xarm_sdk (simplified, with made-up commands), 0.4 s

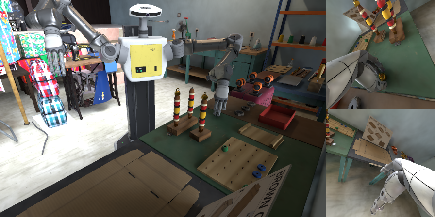R 424 -472 1079, 0 0 -100, 100 0 0, 104, tips 9 -10 133, 25 112 135, 7 113 135, -11 113 131. L 576 274 816, 0 0 -100, -83 55 0, 30, tips 15 -28 134, 26 -74 135, 7 -74 135, -11 -43 71. Base. Camera 1362 -344 1305, -84 32 -44, 35 94 1
right.set_servo_cartesian([423.8, -472.1, 1079.0, -179.8, -0.1, 90.0])
right.set_gripper_position(850)
right.move_thumb(8.8, -10.0, 133.1)
right.move_index(24.9, 112.3, 134.9)
right.move_middle(6.5, 112.7, 135.3)
right.move_ring(-11.4, 113.1, 131.3)
left.set_servo_cartesian([575.9, 274.5, 816.1, 180.0, 0.3, -123.4])
left.set_gripper_position(249)
left.move_thumb(14.8, -27.8, 134.0)
left.move_index(26.0, -74.4, 135.1)
left.move_middle(6.7, -74.3, 134.8)
left.move_ring(-10.6, -43.3, 71.1)
base.move(0.0, 0.0, 0.0)

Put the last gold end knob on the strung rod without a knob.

right.set_servo_cartesian([423.6, -471.9, 1079.1, -179.7, -0.1, 90.0])
right.move_thumb(8.8, -9.9, 133.1)
left.set_gripper_position(168)
left.move_thumb(16.1, -32.6, 134.0)
left.move_index(26.0, -68.1, 135.1)
left.move_middle(6.7, -68.2, 134.8)
left.move_ring(-10.6, -43.7, 70.4)
base.move(0.1, 0.0, 0.0)
